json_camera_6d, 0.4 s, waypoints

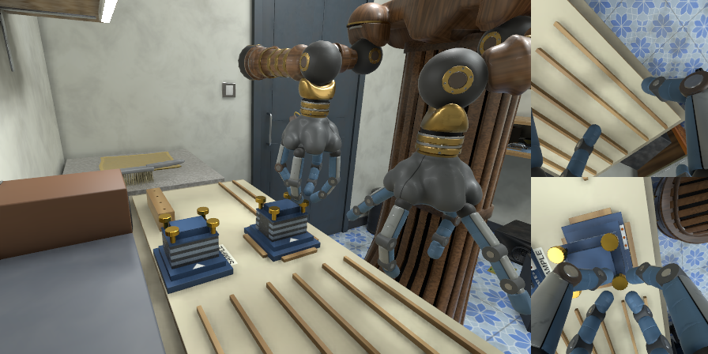R 90 36 697, -7 93 37, 87 24 -43, 32, tips 0 -26 179, 25 0 179, 0 26 178, -25 -1 179. L 250 135 501, -2 95 31, 87 -13 47, 88, tips 0 54 179, 146 0 158, 0 -54 179, -146 0 157. Camera 391, 2 -95 -31
{"right": {"position": [0.090, 0.036, 0.697], "rotation": [0.490, -0.291, 0.822, 0.869, 0.236, -0.434], "gripper": 0.032, "thumb": [0.000, -0.026, 0.179], "index": [0.025, 0.000, 0.179], "middle": [0.000, 0.026, 0.178], "ring": [-0.025, -0.001, 0.179]}, "left": {"position": [0.250, 0.135, 0.501], "rotation": [-0.490, -0.280, 0.825, 0.871, -0.133, 0.472], "gripper": 0.088, "thumb": [0.000, 0.054, 0.179], "index": [0.146, 0.000, 0.158], "middle": [0.000, -0.054, 0.179], "ring": [-0.146, 0.000, 0.157]}}

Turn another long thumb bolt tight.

{"right": {"position": [0.091, 0.043, 0.700], "rotation": [-0.267, -0.364, 0.892, 0.960, -0.019, 0.280], "gripper": 0.032, "thumb": [0.000, -0.025, 0.179], "index": [0.026, 0.000, 0.179], "middle": [0.000, 0.026, 0.178], "ring": [-0.025, -0.001, 0.178]}, "left": {"position": [0.250, 0.135, 0.500], "rotation": [-0.490, -0.279, 0.826, 0.871, -0.133, 0.472], "gripper": 0.088, "thumb": [0.000, 0.055, 0.179], "index": [0.146, 0.000, 0.157], "middle": [0.000, -0.054, 0.179], "ring": [-0.146, 0.000, 0.158]}}
